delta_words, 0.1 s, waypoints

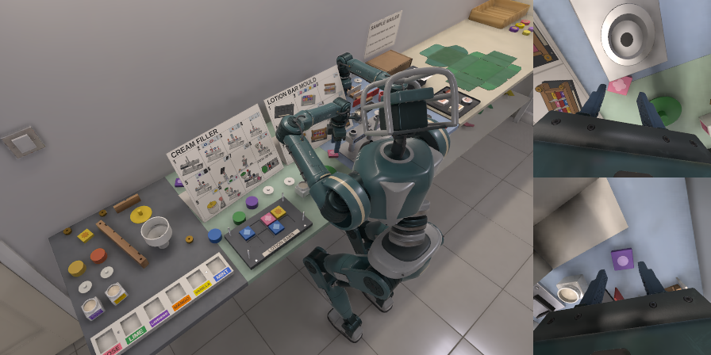R 332 990 1461, -1 100 0, -40 0 92, 55. L 260 993 1099, -1 100 0, 7 0 -100, 55. Base. Camera 1056, -3 73 68, 100 5 0

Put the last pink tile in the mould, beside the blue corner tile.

R right 1 near 1 tipaway 0 L up 1 B500500500
